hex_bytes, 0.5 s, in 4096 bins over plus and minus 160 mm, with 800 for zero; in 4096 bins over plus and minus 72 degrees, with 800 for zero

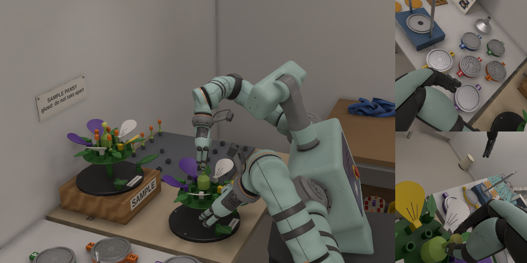R -2 722 1376, -3 100 -4, -17 -4 -98, 6, tips 13 25 104, 14 52 106, 6 37 58. L 26 642 1040, -17 48 86, 64 -62 46, 81, tips 13 10 103, 18 -89 104, 3 -89 105. Base. Camera 1680, -1 41 91, 100 3 0

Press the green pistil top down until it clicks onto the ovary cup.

800800800800800800CA07F377280E7F78A6810801801813800800800800800800000800800800800800800800800800800800800
